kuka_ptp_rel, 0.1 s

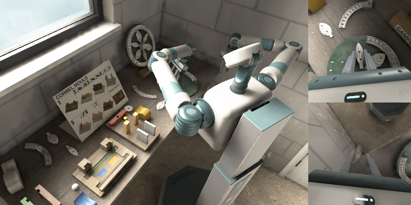R joints 106 78 -110 114 -89 85 -127, 485 -483 87, 0 0 -100, 30 96 0, 41. L joints 91 -11 -104 66 88 -102 -19, 608 -79 55, 4 43 -90, 99 -11 0, 29. Torso joints 691. Base. Camera -373 756 1116, 57 -42 -71, -53 -84 7

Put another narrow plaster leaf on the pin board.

L: PTP_REL {A1 -0.36, A2 -0.09, A3 -0.17, A4 -0.20, A5 -0.25, A6 0.22, A7 -0.02}
L: GRIP(19.2)
